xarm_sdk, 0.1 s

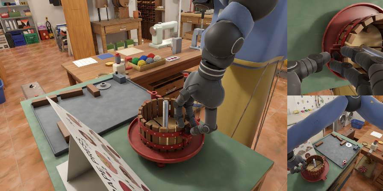R 747 276 162, 4 -21 -98, -8 -98 20, 8, tips 0 -21 175, 15 20 179, -15 0 173. Base. Camera 1109 562 520, -50 -72 -49, -81 59 -4
arm.set_servo_cartesian([747.3, 276.0, 162.5, 168.3, -3.3, -3.9])
arm.set_gripper_position(46)
arm.move_thumb(0.0, -20.6, 175.3)
arm.move_index(15.2, 20.4, 179.1)
arm.move_middle(-15.2, -0.3, 173.3)
base.move(0.0, 0.0, 0.0)

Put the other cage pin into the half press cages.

arm.set_servo_cartesian([747.0, 275.9, 162.8, 168.2, -3.3, -3.9])
arm.set_gripper_position(60)
arm.move_thumb(0.0, -22.3, 176.7)
arm.move_index(15.2, 22.4, 178.5)
arm.move_middle(-15.2, -0.3, 173.7)
